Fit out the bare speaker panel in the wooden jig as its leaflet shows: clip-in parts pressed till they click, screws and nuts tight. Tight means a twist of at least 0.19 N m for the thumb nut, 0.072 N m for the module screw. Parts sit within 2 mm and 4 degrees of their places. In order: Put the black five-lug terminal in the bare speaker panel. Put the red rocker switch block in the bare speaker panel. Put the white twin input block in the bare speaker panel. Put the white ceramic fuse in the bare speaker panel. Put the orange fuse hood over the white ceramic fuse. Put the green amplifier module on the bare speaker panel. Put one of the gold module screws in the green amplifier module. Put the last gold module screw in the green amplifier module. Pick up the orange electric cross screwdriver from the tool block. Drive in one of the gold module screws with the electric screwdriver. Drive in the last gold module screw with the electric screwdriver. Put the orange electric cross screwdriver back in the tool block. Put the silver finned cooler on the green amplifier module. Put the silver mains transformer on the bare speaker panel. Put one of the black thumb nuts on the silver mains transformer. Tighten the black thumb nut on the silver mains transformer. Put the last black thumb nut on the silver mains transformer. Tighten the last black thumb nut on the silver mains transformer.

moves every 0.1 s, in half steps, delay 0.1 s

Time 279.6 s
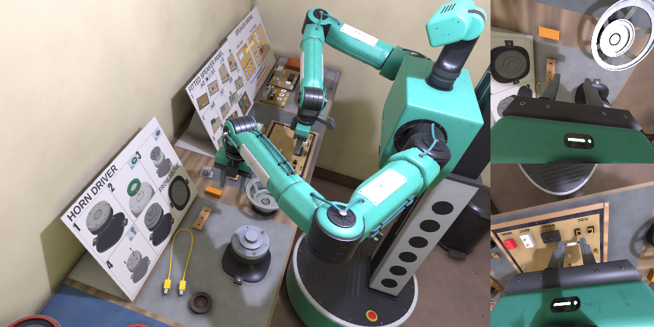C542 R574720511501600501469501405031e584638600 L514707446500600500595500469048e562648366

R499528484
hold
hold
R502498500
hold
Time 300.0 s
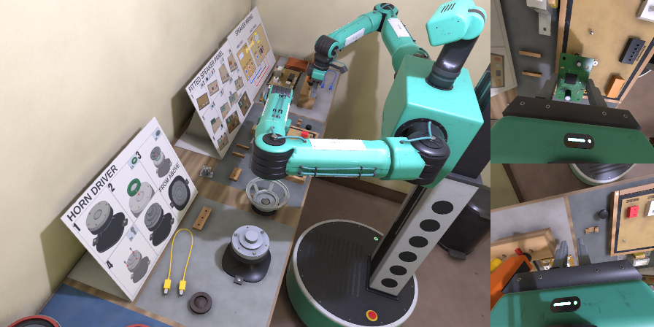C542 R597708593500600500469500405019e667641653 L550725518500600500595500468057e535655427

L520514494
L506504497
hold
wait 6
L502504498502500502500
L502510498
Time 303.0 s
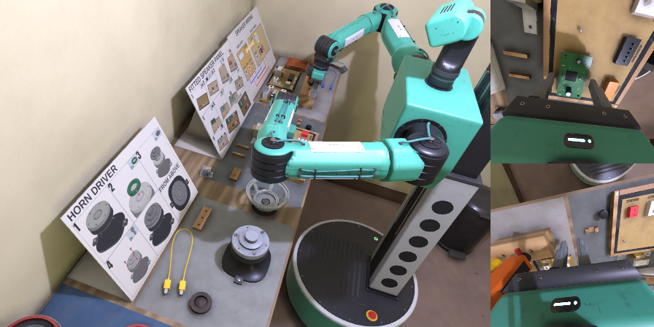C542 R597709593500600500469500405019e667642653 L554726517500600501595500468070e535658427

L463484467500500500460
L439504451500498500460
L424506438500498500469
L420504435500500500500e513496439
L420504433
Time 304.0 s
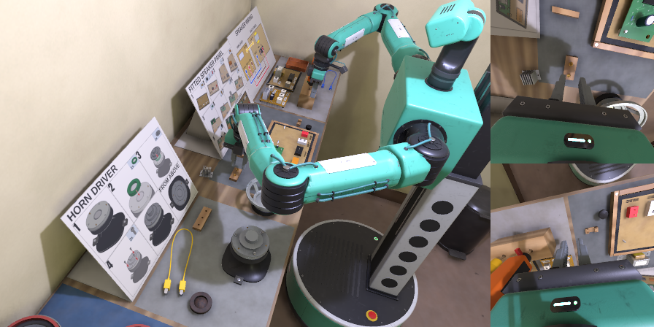C542 R597708593500600500469500405019e667642653 L520727490500600501595500468027e540655401

L493506495
hold
hold
hold
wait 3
L504514498500500500494e499504506
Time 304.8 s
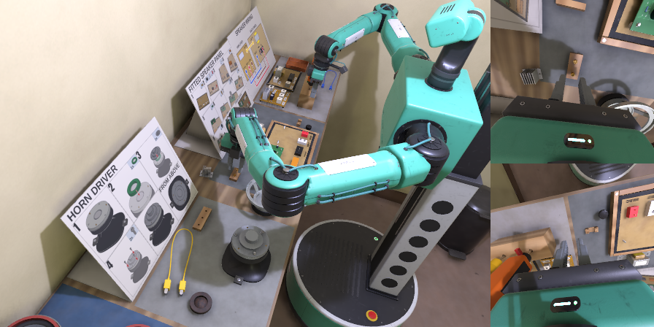C542 R597708593500600500469500405019e667642653 L518729489500600500595500468027e541657400

L504528498e499508506
L504532498
L504528498
L502514500500500500500
hold
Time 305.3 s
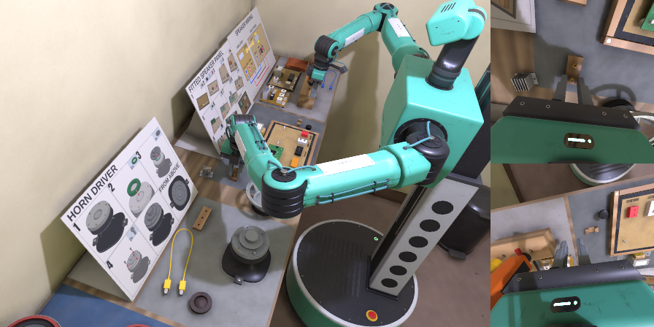C542 R597709593500600500469500405019e667641653 L519736489500600500595500468021e541659401

hold
L500498498500500500479
hold
hold
hold
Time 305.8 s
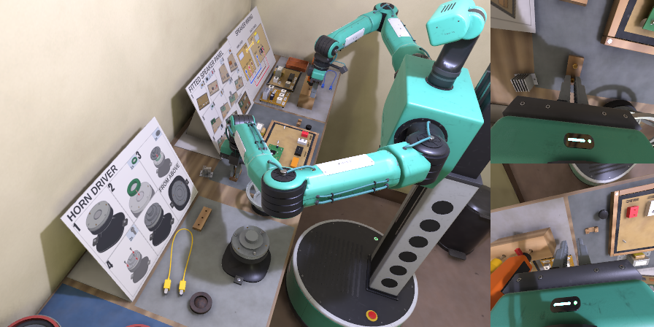C542 R597708593500600500469500405019e667641653 L518736489500600500595500468008e541659401

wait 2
L502486498
L504470500500496500500
L516454505500484500500
L529444509500468500500
L544436516500450500500e497472506
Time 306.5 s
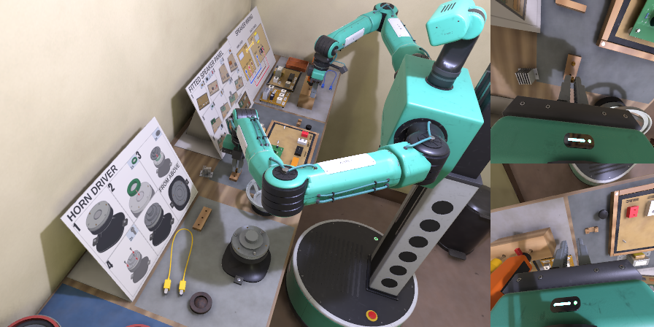C542 R597708593500600500469500405019e667641653 L520728490500600500597500477008e541657401

L552430522500438500500e495468510
Re498496500 L562440525500426500500e493474517
L571456528502416498500e492482525
Re496504500 L573474530502414498500e492490527
L571486530502414500500e491492531
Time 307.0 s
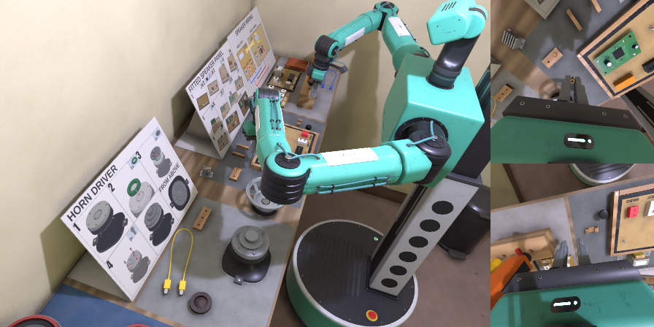C542 R597708593500600500469500405019e667640653 L536713497500600500591500542008e539650403

L571496528500412500500
L569500528500414500500
L556530523502430498500
L542556516502450498500
L523562506502474500500
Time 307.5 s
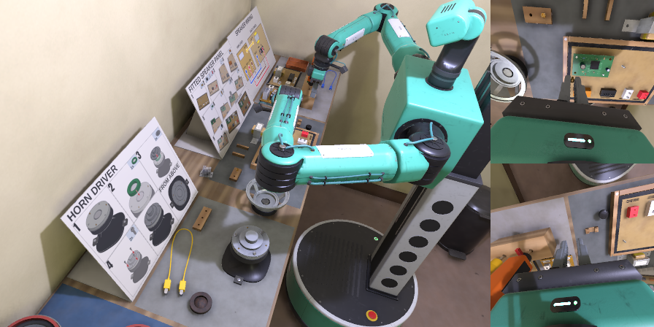C542 R597708593500600500469500405019e667641653 L554719505500600499535500594008e537653414

L508550499
L502526496500498500500
L500508498
hold
hold
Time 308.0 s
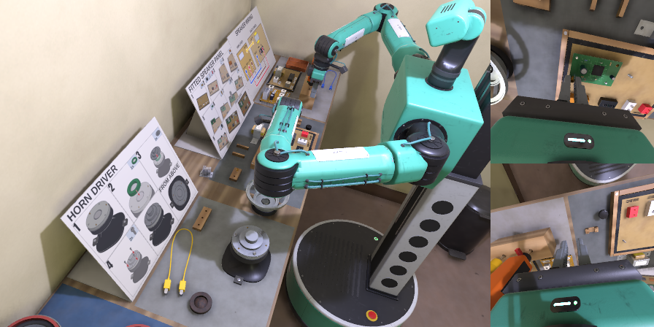C542 R597708593500600500469500405019e667641653 L555726505500600500531500595008e536657415

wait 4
L502504498498502500500e499494510
L504510500496502500500
L504514500496500500500
L502516498
L502510498
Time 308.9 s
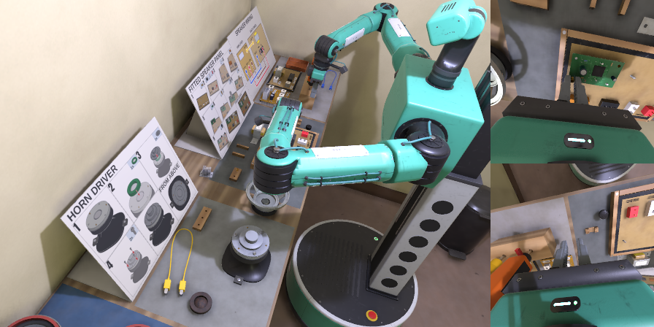C542 R597709593500600500469500405019e667641653 L556728505500600497532503595008e536657417

hold
hold
L502502498500500500513
hold
hold
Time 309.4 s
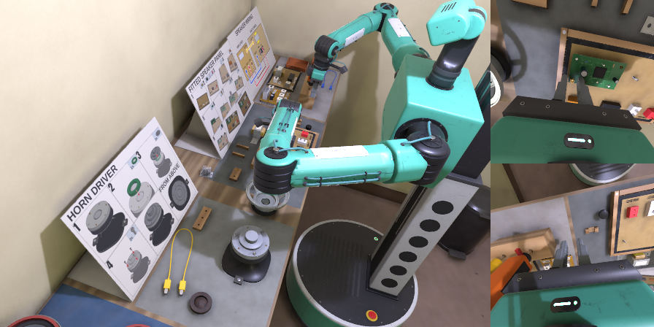C542 R597709593500600500469500405019e667641653 L556729505500600497532503595021e536658417

hold
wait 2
L500486498
L500468498
L498444498
L490430495500500500506
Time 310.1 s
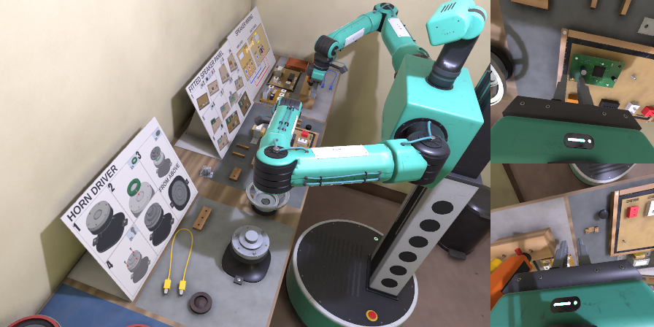C542 R597709593500600500469500405019e667641653 L555726505500600497532503595021e536656417

L459438486502500500500
L424458479
L405482474502500500500e509488463
L401506473502500500500e507502469
L408534476502500500500e504520480
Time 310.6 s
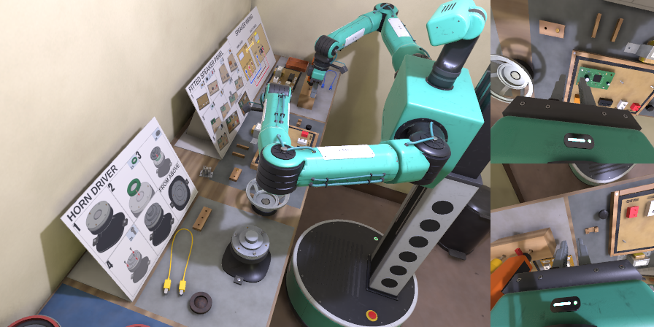C542 R597709593500600500469500405019e667641653 L541714501500600498532501595027e538650410

L422558479e503526488
L442564483502500502500
L463550489
L483528493
L498510498
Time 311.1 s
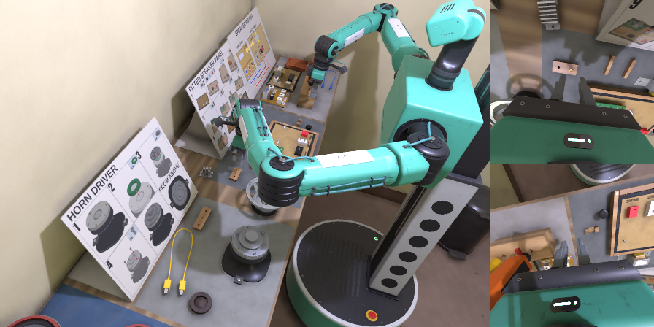C542 R597708593500600500469500405019e667641653 L521727497500600500532500595027e539656407

hold
hold
hold
L500498498
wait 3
L502514498500500500494
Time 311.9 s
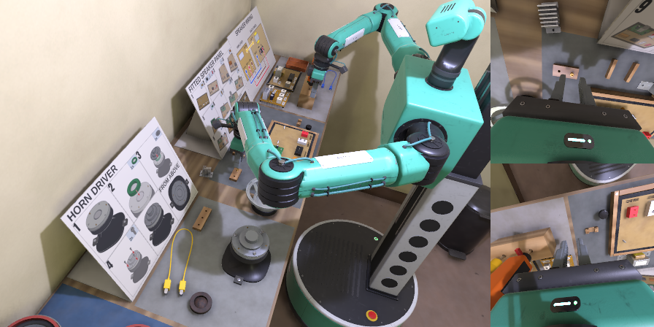C542 R597708593500600500469500405019e667641653 L521728497500600500532500595027e539657407

L502530496
L502536496
L502528498
L502514500
hold
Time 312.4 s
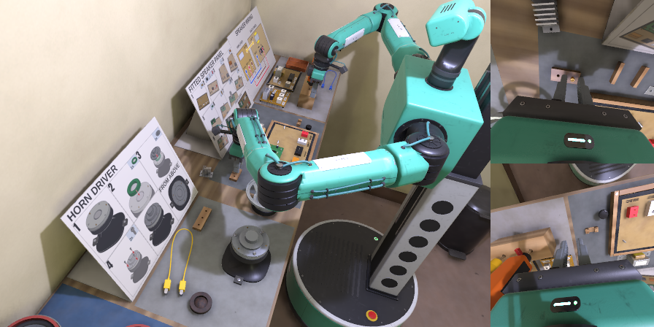C542 R597708593500600500469500405019e667641653 L521735496500600500532500595021e539660407

L502500498
L502500498500500500479
hold
L502498498
hold
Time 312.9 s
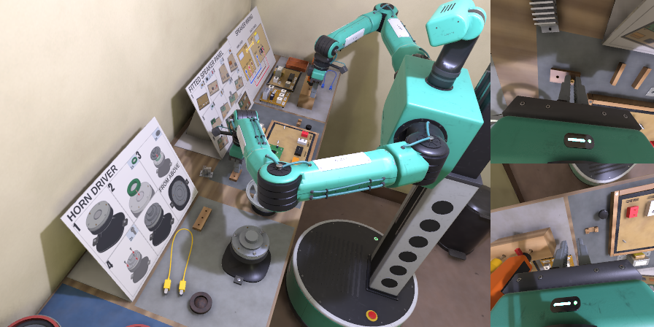C542 R597708593500600500469500405019e667641653 L521736496500600500532500595008e539661407

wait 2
L502484498
L504470502
L513456513
L526446526e493470517
L542438538
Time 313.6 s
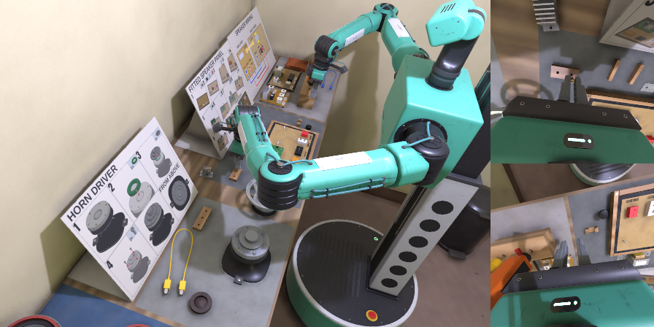C542 R597708593500600500469500405019e667641653 L522730497500600500532500595008e538658407

L550438548
L559448557
L564462563
L570480568
L570496568e491500575
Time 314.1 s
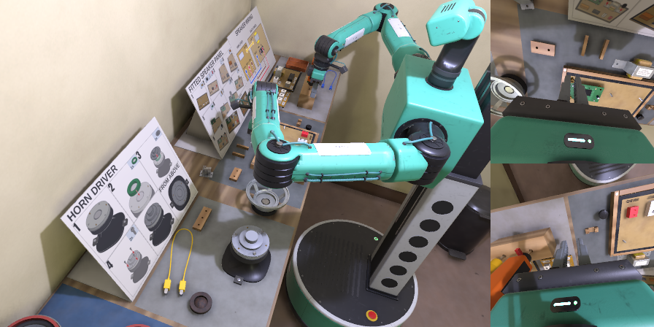C542 R597709593500600500469500405019e667641653 L536716512500600500532500595008e536652419

L566516562e494506573
L555536553
L537546535
L520542518
L510528505
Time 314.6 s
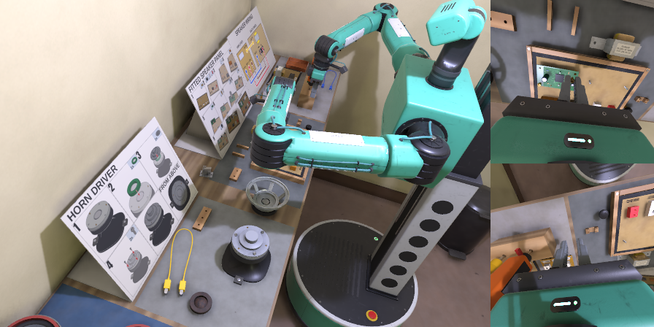C542 R597709593500600500469500405019e667641653 L552723528500600499532501595008e535656438

hold
hold
hold
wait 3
L500504498
L498510498502500500500
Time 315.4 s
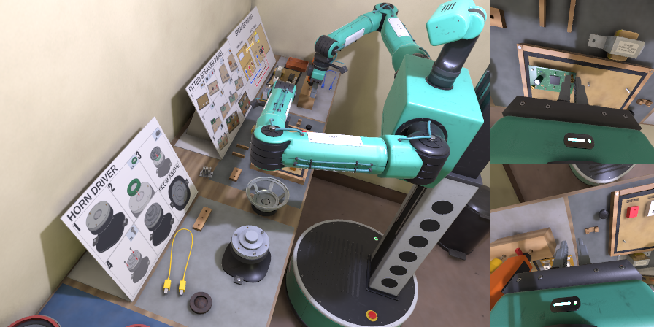C542 R597709593500600500469500405019e667641653 L552726528500600500532500595008e535657438

L500512498
L500510498
L500508498
L502508498
L502506498
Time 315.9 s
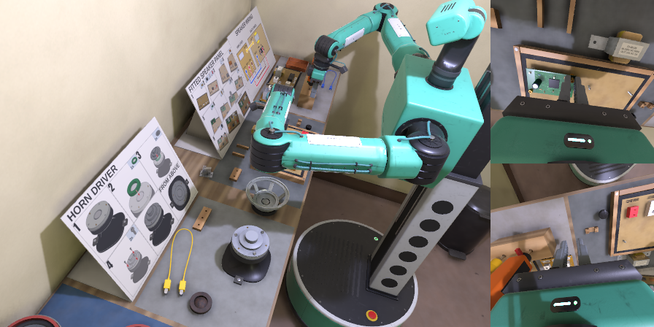C542 R597709593500600500469500405019e667641653 L552729528500600501532499595008e535659438

hold
hold
L500500498500500500513
hold
hold
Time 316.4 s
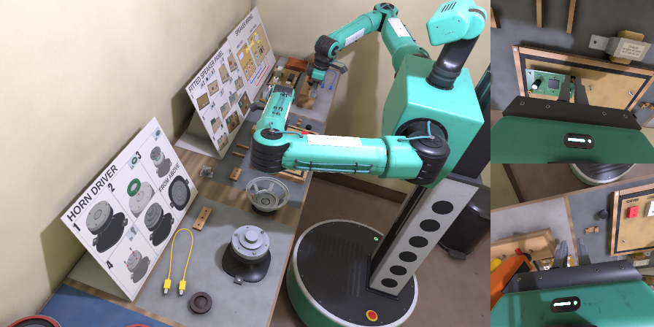C542 R597709593500600500469500405019e667641653 L552729528500600500532499595018e535659438

L502498498
hold
hold
R502474520500466500540 L502486498
R504448544500432500540 L499470494
R507434558500414500540 L492450479
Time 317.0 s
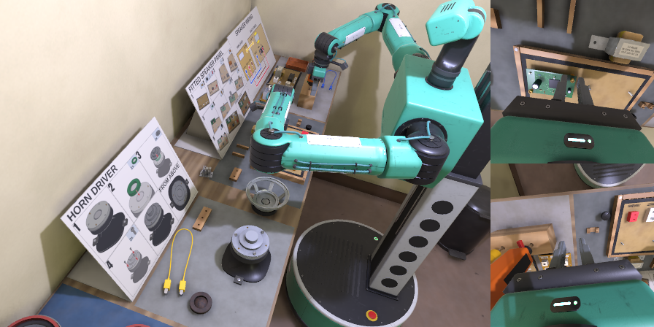C542 R597703598500600500493500400048e672642653 L552727528500600501532499595021e535658437

R508430564500406500519 L482438457e498460454
R508428564500402500500e540500496 L470436434
R506428564500402500500 L463446417
R506426564500402500500 L458464407
R507432562500406500500 L455480404
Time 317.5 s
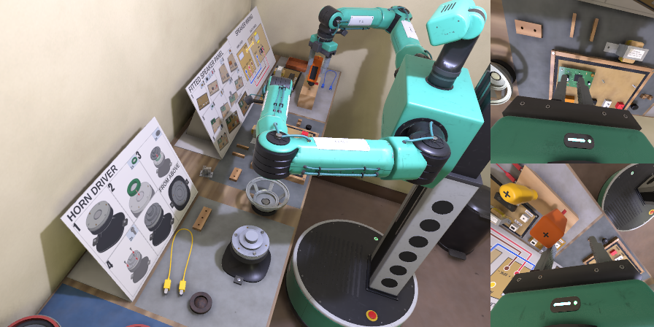C542 R599686614499600499568500426067e682643653 L544713513500600501532499595021e535650423

R507446554502420500500 L453486402
R503464538502440500500 L453488400e528492409
R502482518500468500500 L453488400498500500500
R503494506 L453488400
R502498500502498500500 L453488400
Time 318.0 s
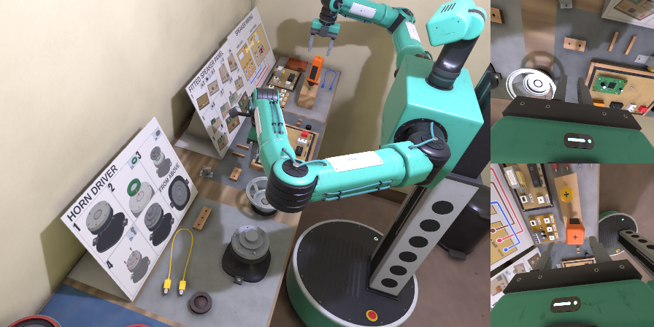C542 R599676625500600499596500473067e686644653 L531710486500600500532500595021e542648396

L453490402
L458490409e539492436
L465490421
L475492444
L485496467
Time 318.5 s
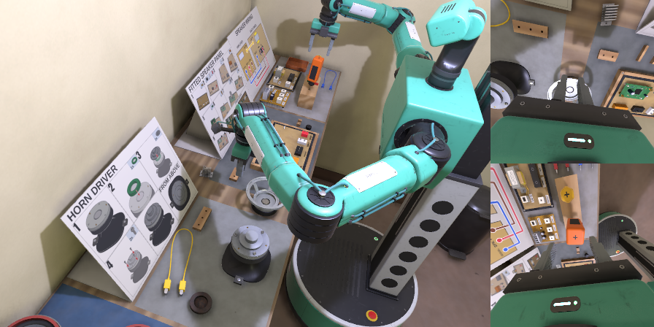C542 R599676625500600500596500473067e686644653 L520707463500600501532499595021e553648377

L495498486
hold
hold
R502498498
hold
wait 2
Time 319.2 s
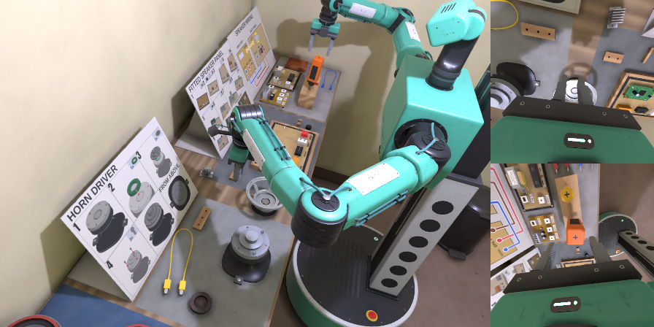C542 R599676625500600500596500473067e686644653 L518707460500600500532500595021e555648374

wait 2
R506506499500514500488
R510516499500528500500
R512532499500528500500
R510546497500522500500
R506560499500512500500
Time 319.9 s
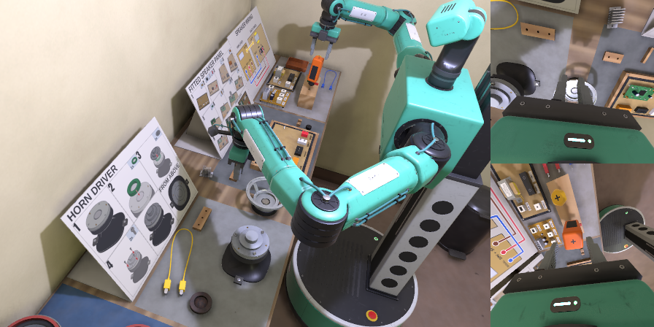C542 R601681625500600500590500457055e688645652 L518707460500600500532500595021e555648374

R504566500
R502560498
R502546498
R502524498
hold
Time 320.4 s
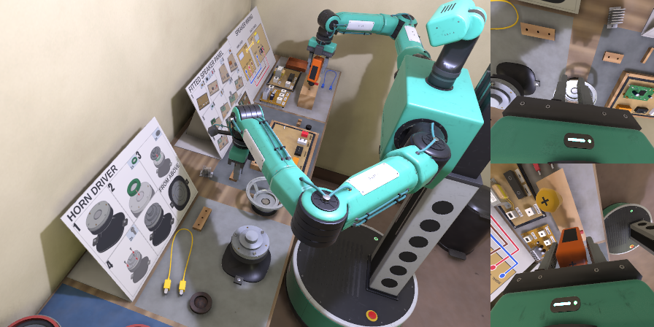C542 R601697625500600500589500454055e690649652 L518707460500600500532500595021e555648374

hold
R502498500500500500476
hold
hold
hold
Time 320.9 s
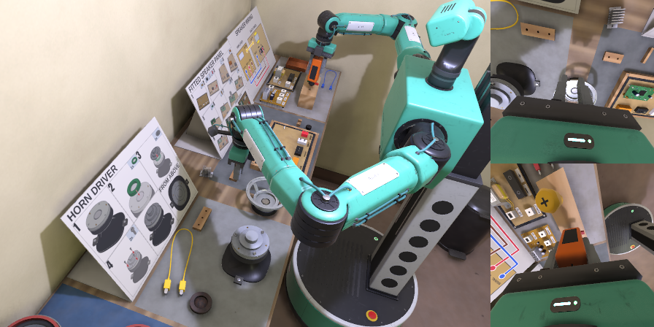C542 R601697625499600500589500454042e691649652 L518707460500600500532500595021e555648374

hold
hold
R504468498e492488499 L494498472
R502438498e488480501 L485498445
R500422496 L480498428
R502422496 L479500422
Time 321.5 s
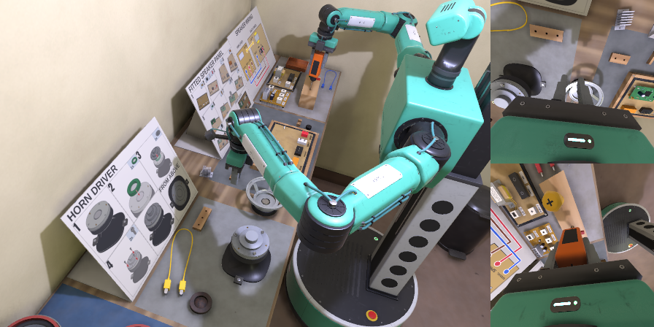C542 R601689625500600499589500454042e690647652 L516707453500600500532500595021e558648371

R500424498 L482500433
R497430494 L486498453
R492458477500490500500 L494498476
R484488455500480500500
R474500428500470500500e452466502
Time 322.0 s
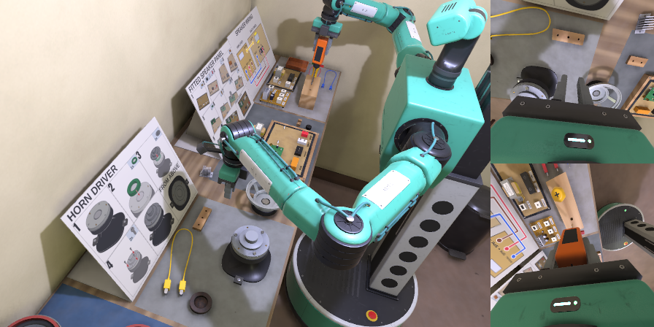C542 R599674620500600500592500461042e684642653 L512707440500600500532500595021e565649363

R466502407500462500500
R463500397500458502500
R463502395500458500500
R463502395500458500500e402456485 L502498498
R463504397498458500500e402458479
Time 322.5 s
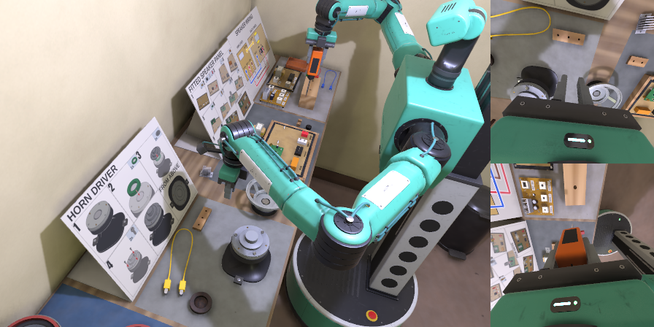C542 R590675596501600501600499494042e667633652 L512707440500600500532500595021e565649363

R461502395498456502500e397462471
R461502395498456502500e395466465
R463504395498456502500e394470457
R463502395498458500500e393474449
R463502397500458500500e395480443
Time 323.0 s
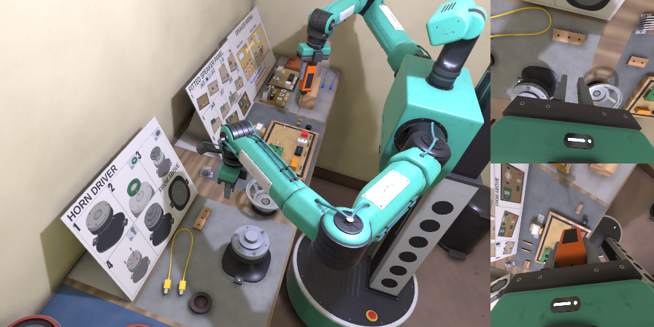C542 R580677568500600500594500534042e639622643 L512707440500600500532500595021e565649363

R461502397498456502500e398486437
R461502397498456502500e402490432
R463504397498458500500e405494426
R463504397498458502500e411498422
R463504397498458502500e416504417
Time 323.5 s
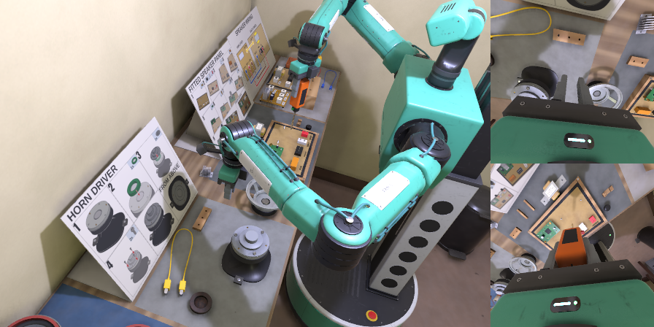C542 R569679540501600500573499568042e611618626 L512707440500600500532500595021e565649363

R463502399500456502500e422506415
R463502399500456500500e428510412
R463502403498460500500e436514413
R466502413498464502500e447516420
R476510436498472502500e463514441
